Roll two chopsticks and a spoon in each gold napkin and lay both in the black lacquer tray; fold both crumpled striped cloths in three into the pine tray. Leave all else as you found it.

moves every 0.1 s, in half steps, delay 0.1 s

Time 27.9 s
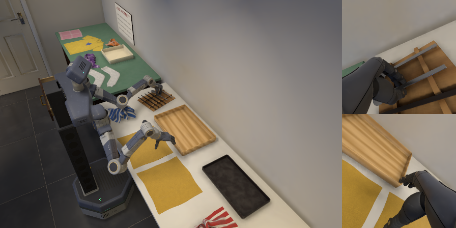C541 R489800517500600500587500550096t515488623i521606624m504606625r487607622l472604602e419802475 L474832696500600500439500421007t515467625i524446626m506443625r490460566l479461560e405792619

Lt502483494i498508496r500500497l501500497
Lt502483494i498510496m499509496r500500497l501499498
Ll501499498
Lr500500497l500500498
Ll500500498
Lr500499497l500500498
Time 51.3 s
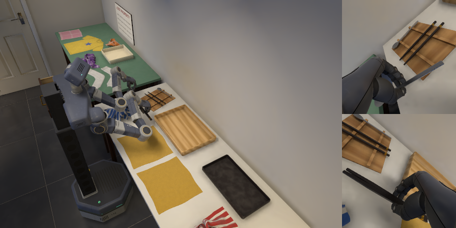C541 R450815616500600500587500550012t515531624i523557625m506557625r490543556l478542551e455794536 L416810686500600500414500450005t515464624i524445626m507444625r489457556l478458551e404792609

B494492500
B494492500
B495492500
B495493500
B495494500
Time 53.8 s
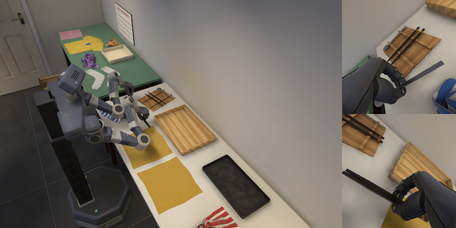C541 R448815596500600500587500550012t515531624i524557626m506557625r490543556l478542551e453794517 L414810666500600500414500450005t515464624i524445626m507444625r489457556l478458551e402792590

B495494500
B496495500
B497496500
B498497500
R498500500
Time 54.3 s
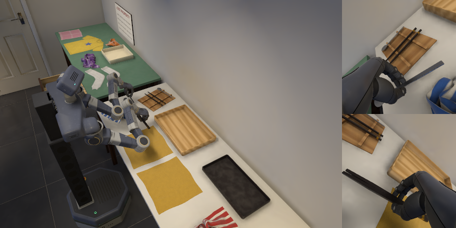C541 R447815593500600500587500550012t515531624i524557626m506557625r490543556l478542551e452794513 L413810663500600500414500450005t515464624i524445626m507444625r489457556l478458551e402792586

hold
B499499500
B498498500
B498496500
B497495500
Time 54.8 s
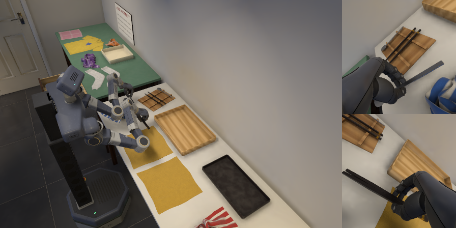C541 R447815592500600500587500550012t515531624i524557626m506557625r490543556l478542551e452794512 L413811662500600500414500450005t515464624i524445626m507444625r489457556l478458551e401792585

B496494500
B495494500
Ri499493497 B495493500
B494493500
B494492500
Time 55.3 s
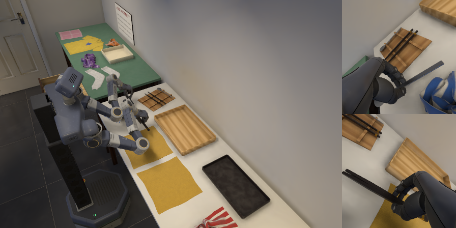C541 R447815588500600500587500550012t515531624i524557625m506557625r490543556l478542551e452794508 L413810658500600500414500450005t515464624i524445626m507444625r489457556l478458551e401792581

B494492500
B494492500
B494492500
B494492500
B495492500
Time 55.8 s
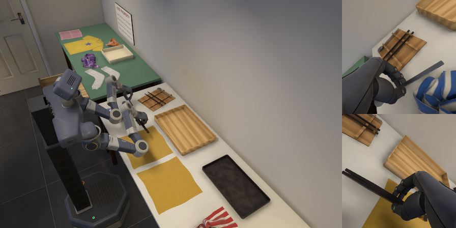C541 R446815582500600500587500550012t515531624i524557625m506557625r490543556l478542551e451794503 L412810652500600500414500450005t515464624i524445626m507444625r489457556l478458551e400792576

B495493500
B496494500
B496495500
B497496500
B498497500
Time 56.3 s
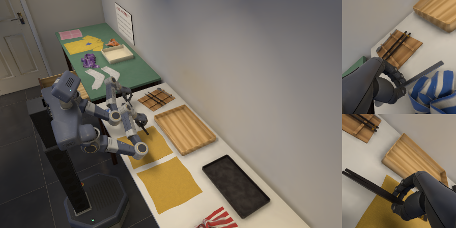C541 R446815578500600500587500550012t515531624i524557625m506557625r490543556l478542551e451794498 L412810648500600500414500450005t515464624i524445626m507444625r489457556l478458551e400792572

hold
B499499500
hold
B498498500
B498497500
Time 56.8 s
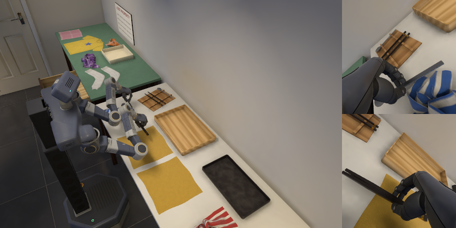C541 R446815577500600500587500550012t515531624i524557625m506557625r490543556l478542551e451794497 L412811647500600500414500450005t515464624i524445626m507444625r489457556l478458551e400792570

B497496500
Rt502514496 B496495500
B495493500
B495493500
B494493500
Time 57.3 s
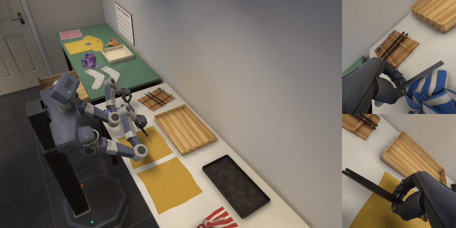C541 R445815574500600500587500550012t515531624i524557625m506557625r490543556l478542551e450794494 L411810644500600500414500450005t515464624i524445626m507444625r489457556l478458551e399792567

B494492500
B494491500
B494492500
B494492500
B494492500
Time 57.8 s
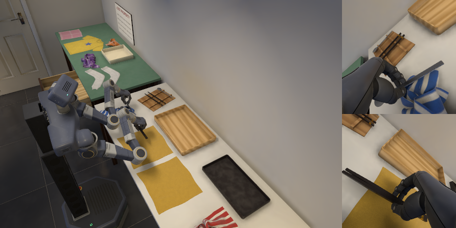C541 R445815568500600500587500550012t515531624i524557625m506557625r490543556l478542551e450794489 L411810638500600500414500450005t515464624i524445626m507444625r489457556l478458551e399792562

B495493500
B495494500
B496494500
B496495500
B497496500
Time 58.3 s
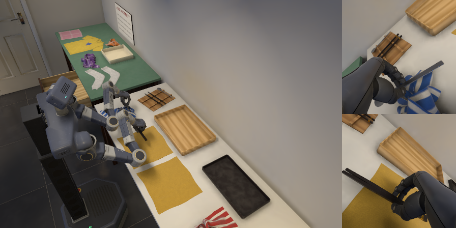C541 R444815564500600500587500550012t515531624i524557625m506557625r490543556l478542551e449794484 L410810634500600500414500450005t515464624i524445626m507444625r489457556l478458551e398792557

hold
B499499500
hold
B499498500
B499497500
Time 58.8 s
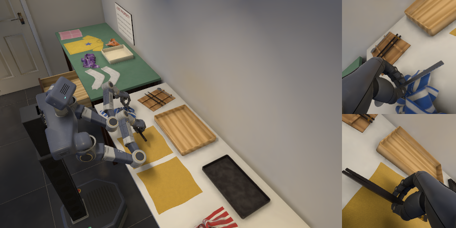C541 R444815563500600500587500550012t515531624i524557625m506557625r490543556l478542551e449794482 L410811633500600500414500450005t515464624i524445626m507444625r489457556l478458551e398792556

B498496500
B497496500
B495495500
B495494500
B495492500
